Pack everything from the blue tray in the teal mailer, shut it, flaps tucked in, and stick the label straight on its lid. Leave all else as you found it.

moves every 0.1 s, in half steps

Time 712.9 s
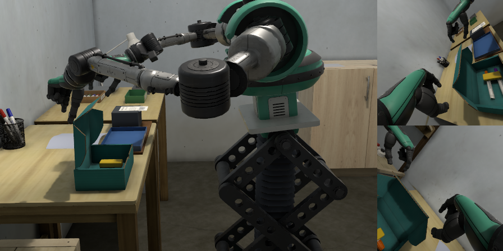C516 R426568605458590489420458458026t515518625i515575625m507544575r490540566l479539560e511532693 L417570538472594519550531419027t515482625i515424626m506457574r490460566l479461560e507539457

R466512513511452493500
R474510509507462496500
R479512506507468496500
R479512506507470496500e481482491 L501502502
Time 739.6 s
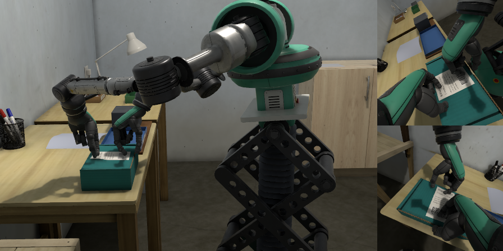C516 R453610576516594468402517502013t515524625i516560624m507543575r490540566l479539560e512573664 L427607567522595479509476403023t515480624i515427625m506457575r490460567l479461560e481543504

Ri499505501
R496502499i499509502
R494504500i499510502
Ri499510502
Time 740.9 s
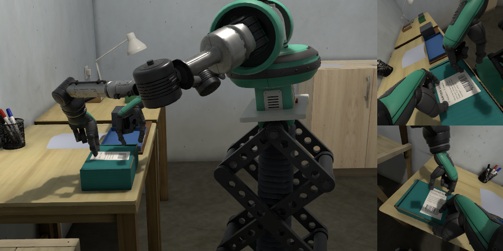C516 R455602584513595471401514502020t515524625i515574626m507543575r490540566l479539560e513572672 L426607573521597492510490401031t515480624i513411625m506457575r490460567l479461560e482545503

R522470587509494512500i500495499 L502516508i502514500
R518476580509494510500 Li502513500
R514480567506494509500 L503510495502500499500i502513500
R512482553506496507500 L504510491508500500500i502512499
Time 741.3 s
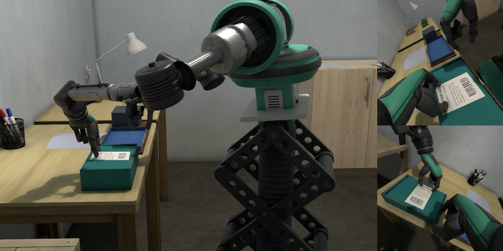C516 R459597600506597477400506498018t515524625i515570625m507543575r490540566l479539560e518570686 L426608575520598497511495401025t515480624i515422626m506457575r490460567l479461560e482546503

R509488535505498505500 L503510489515500500500i501510499
L502508491516500500500
L502508493513500501500t501495500i501507499m500500499r500500499l500500499
L501508496t500501501i499496501m500500499
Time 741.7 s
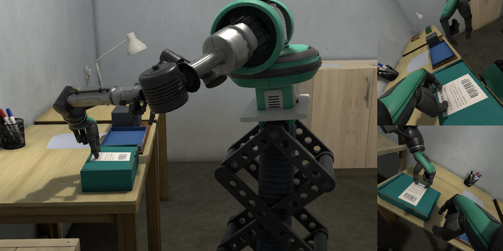C516 R461595605504598479400504497018t515524625i515570625m507543575r490540566l479539560e520569690 L427608573519598507511505401019t515478624i516432625m506457574r490460566l479461560e485547501

L503504497m500499500
L506496500502500499500t500503501m500500501
R498500501 L525490491482502496500t500504501
L554486477450504493500
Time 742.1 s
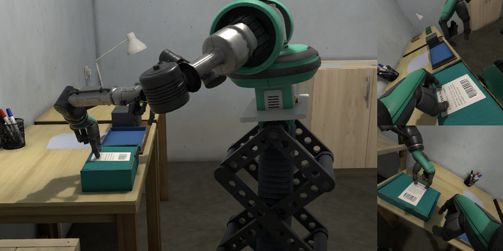C516 R460595605505598479400504497018t515524625i515570625m507543575r490540566l479539560e520569690 L428608573520598504510502401023t515480625i515427626m506456575r490460566l478461559e485546500

L559490474441502495500t500501500
L537506484465500499500t500499500e495480497
L515514494487500499500
L501512498
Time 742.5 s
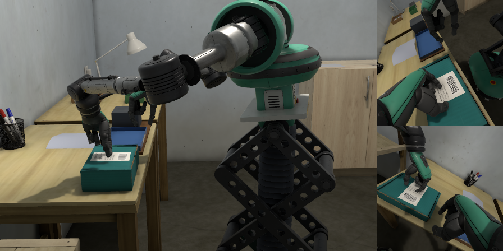C516 R460595605505598479400504497018t515524625i515570625m507543575r490540566l479539560e520569690 L437607568521595478509476403023t515480625i515428626m506457575r490460566l478461559e485542499

L501508498i500499500
Lt500500499
L501502496i500498500
L501494498i500498500
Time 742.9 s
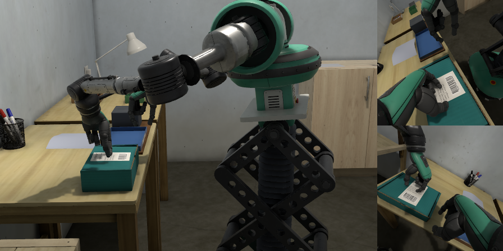C516 R460595605505598479400504497018t515524625i515570625m507543575r490540566l479539560e520569690 L436607568522595478509476403022t515480624i515428625m506457575r490460566l478461559e485542499

L500492508519500501500i500498500
L497498528553498504500
L497510528559498505500i500501500
L498518515534498503500i500501500
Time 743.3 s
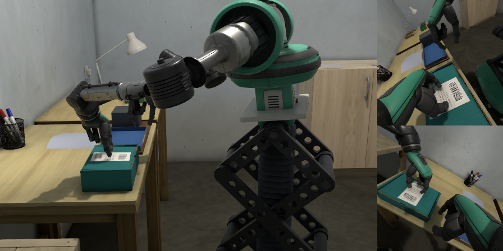C516 R460595605505598479400504497018t515524625i515570625m507543575r490540566l479539560e520569690 L436608573520598503510501400024t515480624i515426625m506457575r490460566l478461559e489544495

L499516504511498501500
hold
L502510501498500499500
L503510503489502499500t499498501
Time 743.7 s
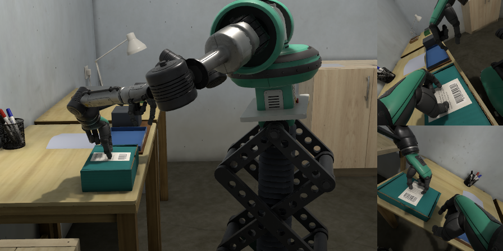C516 R460595605505598479400504497018t515524625i515570625m507543575r490540566l479539560e520569690 L436609574519598507511505401024t516481624i515427625m506457575r490460566l478461559e489545495

L504508505483502498500
L502508506481500497500t499498501
L501506504485500498500t499498500
hold
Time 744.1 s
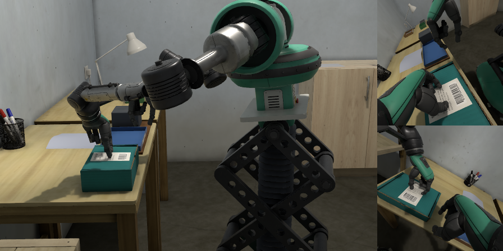C516 R460595605505598479400504497018t515524625i515570625m507543575r490540566l479539560e520569690 L436609574520598496510494401022t515479625i516428625m506457575r490460566l478461559e487544498

R500500500 L503504497t500501500
L505496496i499498501
L524488487487500497500t500501500
L552484471470502496500
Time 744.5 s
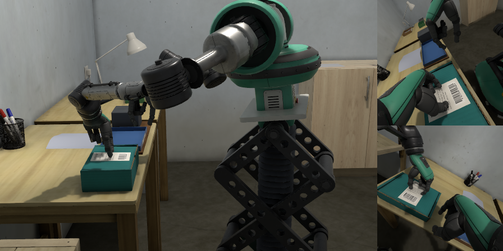C516 R460595605505598479400504497018t515524625i515570625m507543575r490540566l479539560e520569690 L438608573521598493510490401023t515480625i515426626m506457575r490460566l478461559e487543497

L560492469466502497500
L538508481
L515516494
hold
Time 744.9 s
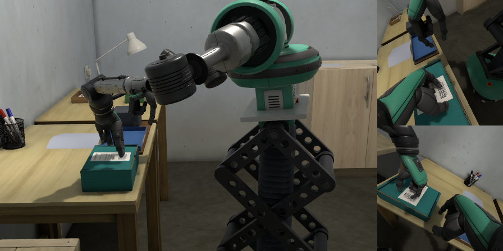C516 R460595605505598479400504497018t515524625i515570625m507543575r490540566l479539560e520569690 L446608569522595479509476403023t515480625i515427626m506457575r490460566l478461559e489541494

hold
hold
L501502498i500499500
L501494498
L501492510508500500500i501500500
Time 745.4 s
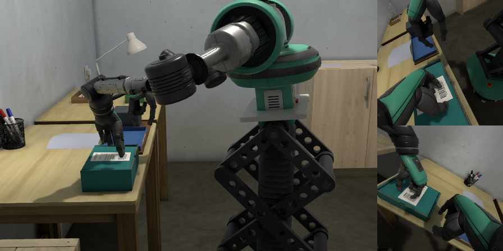C516 R460595605505598479400504497018t515524625i515570625m507543575r490540566l479539560e520569690 L446607569522595479509476403023t515480625i515426626m506457575r490460566l478461559e489541494

L496498532528498503500
L495510535532498504500
L497518519519498503500e504504499
L502516506i499500500
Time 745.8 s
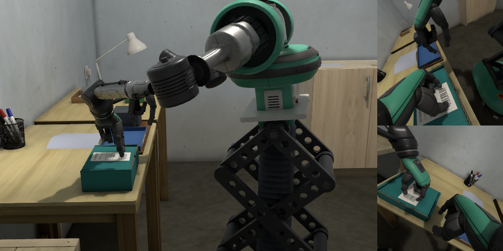C516 R460595605505598479400504497018t515524625i515570625m507543575r490540566l479539560e520569690 L445609574520598495510492401023t515480625i516427625m506457575r490460566l478461559e490542493

hold
L503508497504500499500
L501508496510500499500
L501508496515500500500i500497501
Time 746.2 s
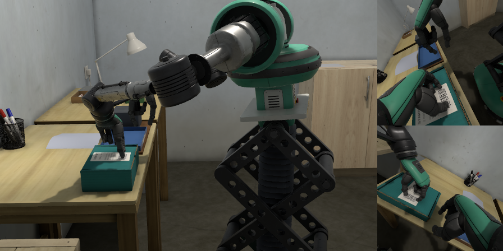C516 R460595605505598479400504497018t515524625i515570625m507543575r490540566l479539560e520569690 L445609575520598499511497401022t515480625i515429625m506457575r490460566l478461559e491542492

L503506495517500502500
L503506495515500500500i500498500
L501508496508500500500
Li500501500
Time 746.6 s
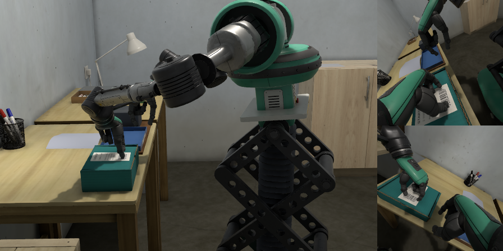C516 R460595605505598479400504497018t515524625i515570625m507543575r490540566l479539560e520569690 L445609574519598508511506401023t515480624i515426626m506457575r490460566l478461559e494542491

L502510499i500501500
hold
Lt499500500
hold
R500498500
hold
R500498500
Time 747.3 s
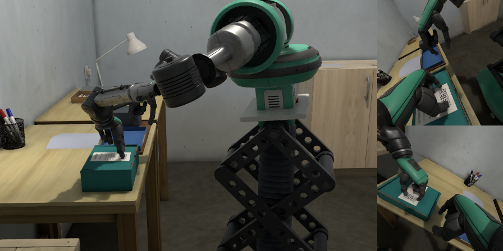C516 R461595605505598479400504497018t515524625i515570625m507543575r490540566l479539560e520569690 L445609574519598508511506401023t516479624i515427626m506457575r490460566l478461559e494542491

hold
Lt499501500
hold
hold
Lt498501500
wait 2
L501484496
L500458485
L492440463501496504500
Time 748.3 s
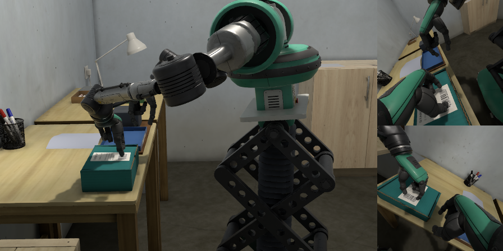C516 R460595605505598479400504497018t515524625i515570625m507543575r490540566l479539560e520569690 L445605573519598508511506401024t514480624i515427626m506457575r490460566l478461559e495540490

L488442439500490508500t501500501
L481454422499488511500
L479464416497488511500t501499500
L478472421497488511500
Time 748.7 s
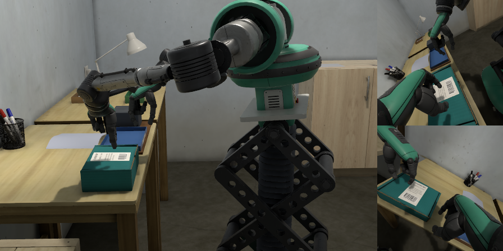C516 R461595605505598479400504497018t515524625i515570625m507543575r490540566l479539560e520569690 L442595559511599508518506402023t515480625i515427626m506457575r490460566l478461559e503531483

L484476432498488509500
L487482445500490508500
L490486457500494506500
L494492477
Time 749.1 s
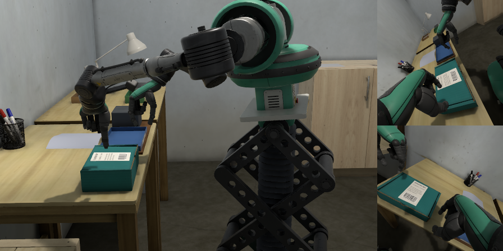C516 R460595605505598479400504497018t515524625i515570625m507543575r490540566l479539560e520569690 L439592548505599509524507403023t515479624i515427626m506457575r490460566l478461559e510525479

L498496492498498501500
hold
L500500500
hold
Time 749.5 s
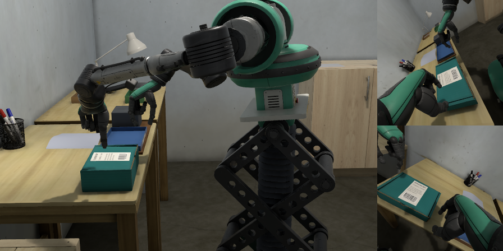C516 R460595605505598479400504497018t515524625i515570625m507543575r490540566l479539560e520569690 L438591546504600508525507403023t515479624i515427626m506457575r490460566l478461559e510525479

hold
hold
hold
hold
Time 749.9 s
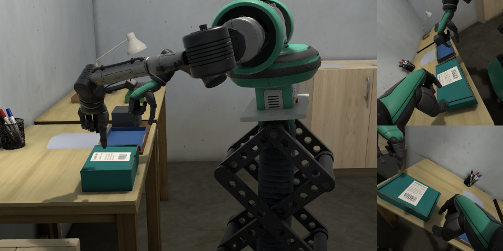C516 R460595605505598479400504497018t515524625i515570625m507543575r490540566l479539560e520569690 L438591545504600508525506403023t515479624i515427626m506457575r490460566l478461559e510525479

hold
hold
